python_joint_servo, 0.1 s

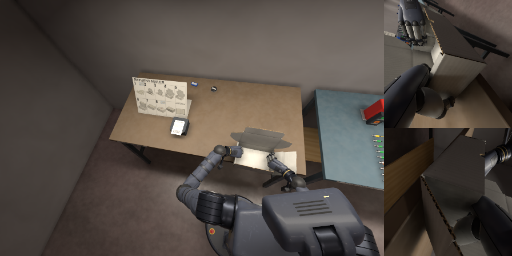R joints -12 22 -22 107 50 -23 -110, 470 -108 888, 89 -1 -46, 1 100 0, 0, tips 15 42 122, 19 54 124, 4 54 124, -13 54 123, -27 53 109. L joints 6 30 -27 103 54 -55 -77, 463 129 862, 46 0 -89, 1 100 0, 4, tips 16 -41 122, 21 -59 124, 4 -60 124, -12 -60 121, -27 -61 110. Torso joints 829. Base. Camera 44 220 2022, 42 19 -89, 23 -97 -10
right.servo_j([-0.208, 0.385, -0.376, 1.871, 0.875, -0.409, -1.924])
right.gripper.move(0.000)
right.move_thumb(0.015, 0.042, 0.122)
right.move_index(0.019, 0.054, 0.124)
right.move_middle(0.004, 0.054, 0.124)
right.move_ring(-0.013, 0.054, 0.123)
right.move_little(-0.027, 0.053, 0.109)
left.servo_j([0.096, 0.519, -0.474, 1.799, 0.939, -0.968, -1.347])
left.gripper.move(0.004)
left.move_thumb(0.016, -0.041, 0.122)
left.move_index(0.021, -0.059, 0.124)
left.move_middle(0.004, -0.060, 0.124)
left.move_ring(-0.012, -0.060, 0.121)
left.move_little(-0.027, -0.061, 0.110)
torso.move(0.829)
base.move(0.000, 0.000, 0.000)

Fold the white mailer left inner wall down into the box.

right.servo_j([-0.204, 0.393, -0.389, 1.853, 0.893, -0.385, -1.940])
right.move_thumb(0.015, 0.040, 0.122)
right.move_index(0.020, 0.055, 0.124)
right.move_middle(0.004, 0.056, 0.124)
right.move_ring(-0.013, 0.055, 0.123)
right.move_little(-0.027, 0.055, 0.109)
left.servo_j([0.097, 0.514, -0.475, 1.799, 0.934, -0.968, -1.341])
left.gripper.move(0.000)
left.move_thumb(0.020, -0.069, 0.107)
left.move_index(0.020, -0.046, 0.119)
left.move_middle(0.005, -0.053, 0.121)
left.move_ring(-0.012, -0.055, 0.120)
